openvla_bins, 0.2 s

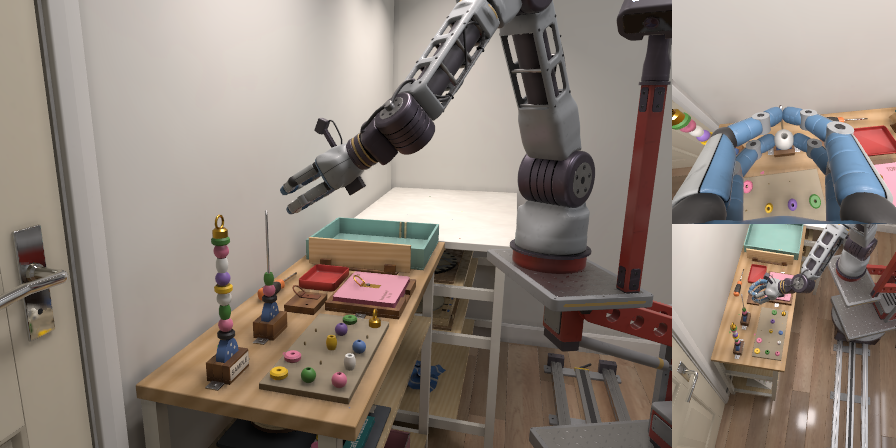R -79 -49 988, -77 46 45, 39 -22 89, 0, tips 18 -8 143, 18 6 143, -18 17 147, -18 -18 146. Base. Camera 1243, -1 -97 -24

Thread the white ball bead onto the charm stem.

102 108 132 127 123 127 0 128 126 129 128 131 130 128 131 130 128 124 130 128 128 128
